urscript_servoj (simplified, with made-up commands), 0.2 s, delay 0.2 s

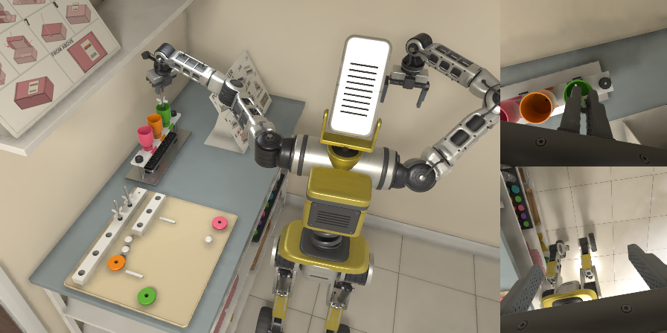R joints 144 40 -112 101 -48 98 -124, 366 -171 415, 0 0 -100, 0 -100 0, 110. L joints 93 34 68 47 -70 -86 -21, 399 737 281, 20 31 -93, 84 -54 0, 9. Torso joints 426. Base. Camera -911 76 1250, 70 15 -70, 23 -97 2
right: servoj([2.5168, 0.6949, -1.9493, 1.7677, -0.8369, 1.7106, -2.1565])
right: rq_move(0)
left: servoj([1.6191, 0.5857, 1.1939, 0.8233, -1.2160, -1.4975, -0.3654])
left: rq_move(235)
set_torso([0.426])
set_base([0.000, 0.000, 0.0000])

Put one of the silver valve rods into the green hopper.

right: servoj([2.5167, 0.6958, -1.9493, 1.7679, -0.8370, 1.7107, -2.1567])
left: servoj([1.4955, 0.5548, 1.2732, 0.8921, -1.1563, -1.4376, -0.3961])
left: rq_move(255)
set_base([0.000, 0.000, 0.0001])
